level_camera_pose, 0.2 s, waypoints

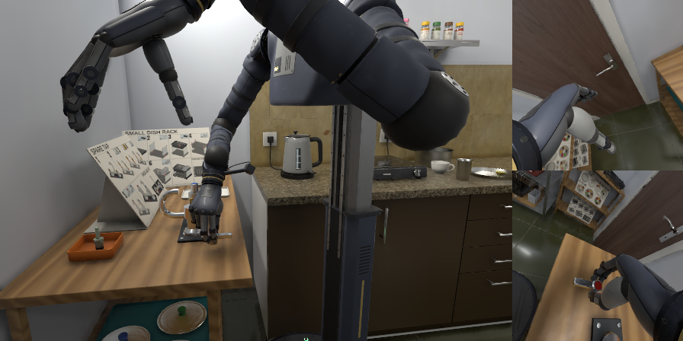R -121 351 761, -1 100 0, -18 0 -98, 19, tips 15 29 124, 24 62 125, 7 63 125, -10 41 57, -22 40 52. L -146 17 375, 0 100 0, 94 0 35, 96, tips 15 12 123, 21 -106 124, 4 -106 125, -13 -107 122, -28 -104 102. Base. Camera 392, 0 22 98, 100 1 0
R470588440499600500482500402019t500500500i500500500m500500500r500500500l500500500 L464504344500600500594500535096t500500500i500500500m500500500r500500500l500500500 B500500500

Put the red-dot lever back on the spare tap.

R468567443500600500480500402004t501514496i499495499m499493497r500502498l500500499 B500500501
